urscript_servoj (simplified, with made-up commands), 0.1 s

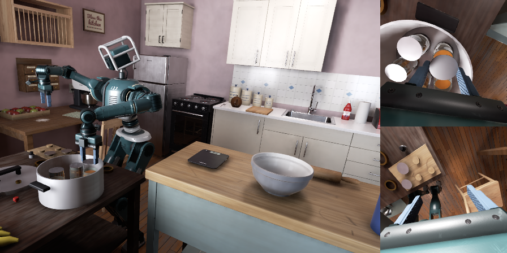R joints 129 63 -115 111 110 -94 45, 398 -299 287, -1 0 -100, 0 -100 0, 100. L joints 113 68 -122 94 -82 79 46, 453 412 153, -1 0 -100, -39 92 0, 60. Torso joints 401. Base. Camera 923 1426 633, -72 -64 -27, -68 73 8
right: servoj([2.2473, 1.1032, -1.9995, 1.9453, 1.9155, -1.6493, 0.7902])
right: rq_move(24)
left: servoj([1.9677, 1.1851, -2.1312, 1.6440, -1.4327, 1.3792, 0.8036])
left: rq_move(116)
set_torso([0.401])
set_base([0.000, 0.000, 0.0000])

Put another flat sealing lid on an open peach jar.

right: servoj([2.2469, 1.1021, -1.9995, 1.9444, 1.9158, -1.6492, 0.7902])
left: servoj([1.9441, 1.1794, -2.1346, 1.6398, -1.4390, 1.3543, 0.8055])
left: rq_move(136)
set_base([0.000, 0.000, -0.0001])
